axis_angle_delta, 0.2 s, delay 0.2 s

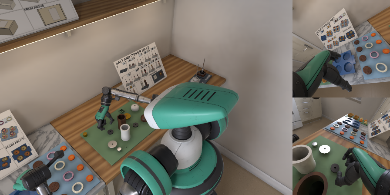R 538 11 47, -35 -3 -94, -8 100 0, 27, tips 16 18 108, 16 76 108, 6 44 73, -10 41 65, -21 39 59. L 342 480 239, 0 0 -100, -96 -26 0, 96, tips 15 12 123, 21 -106 124, 4 -106 125, -13 -107 122, -28 -104 102. Base. Camera -231 482 1037, 52 -55 -65, -73 -69 0

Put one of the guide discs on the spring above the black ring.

right position: -1.1 -0.1 -2.5; gripper: 2.9; thumb: 0.0 -0.2 -0.1; index: 0.0 0.2 -0.1; middle: 0.0 0.0 0.1; ring: 0.0 0.0 0.0; little: 0.0 0.0 0.0
left position: 0.0 0.0 0.0
base: 0.0 0.0 0.0
